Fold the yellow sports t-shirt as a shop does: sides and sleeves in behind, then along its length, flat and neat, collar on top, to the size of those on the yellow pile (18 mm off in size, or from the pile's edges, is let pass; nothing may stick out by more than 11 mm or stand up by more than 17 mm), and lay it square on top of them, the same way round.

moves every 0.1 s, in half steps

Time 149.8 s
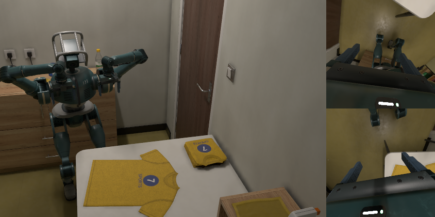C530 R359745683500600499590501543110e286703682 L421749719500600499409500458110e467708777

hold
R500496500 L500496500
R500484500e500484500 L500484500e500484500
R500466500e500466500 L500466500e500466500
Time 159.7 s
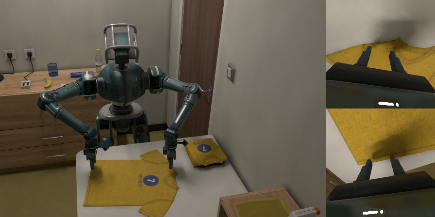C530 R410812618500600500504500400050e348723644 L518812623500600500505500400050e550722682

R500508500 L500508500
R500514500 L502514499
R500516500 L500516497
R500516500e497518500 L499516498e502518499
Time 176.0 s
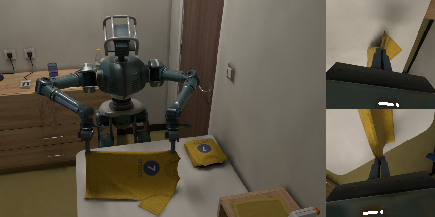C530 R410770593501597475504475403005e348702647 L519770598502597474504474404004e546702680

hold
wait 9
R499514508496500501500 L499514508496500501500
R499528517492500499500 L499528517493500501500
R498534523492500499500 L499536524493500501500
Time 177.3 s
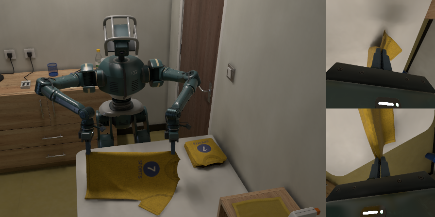C530 R410773595501596472505472404005e346703647 L519773599502596472504472404004e548702682

R498532525492500499500 L499532527493500501500
R497530531493500501500 L499530530493500501500
R498528535494500500500 L498528535
R498526538494500500500 L497526539494500500500
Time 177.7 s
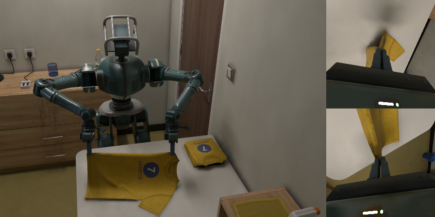C530 R410779601502594467504467406005e343705648 L519779606501595467505467406004e553703686

R498524541494500500500e488506507 L498524541494500500500
R498524541493500501500e490504506 L498524541493500501500
R498524538493500501500e493506504 L499524540494500500500
R500526537 L500526537494500500500
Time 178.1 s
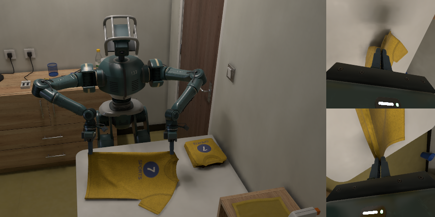C530 R410784610502593462504462408005e341707650 L518784615501593463505463407004e557704691

R497526534497500500500 L499524533494500500500e520518520
R499526533496500501500 L499528533e524532522
R499526530494500500500 L500526531497500500500e520526520
R499526530494500500500 L499526530494500500500
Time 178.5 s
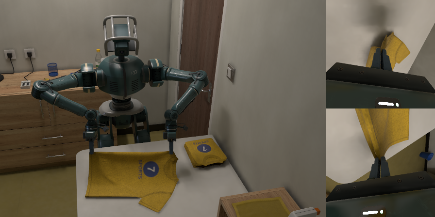C530 R410790617502591459504459409005e340710650 L518790621502592460504460408004e562708695

R496528529 L498526528494500500500
R498526528496500501500e493534501 L499526527494500500500
R499526524496500501500 L501526526
R499516514 L500516516
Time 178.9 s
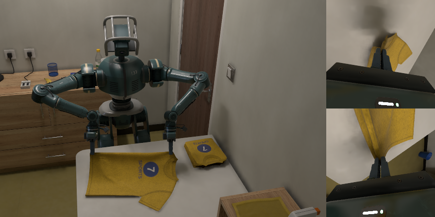C530 R409795622502590457504457410005e339716650 L518795626502590457504457410004e564712698

L500506506
hold
R500500500
hold
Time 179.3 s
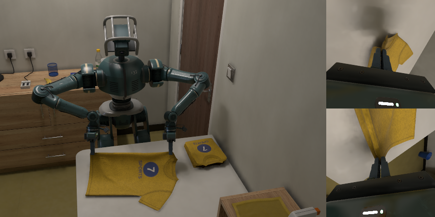C530 R409796623502590456504456410005e339716650 L518796628502590457504457410004e564712699

hold
hold
hold
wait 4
R500512516497500500500 L499512514497500500500e512516514
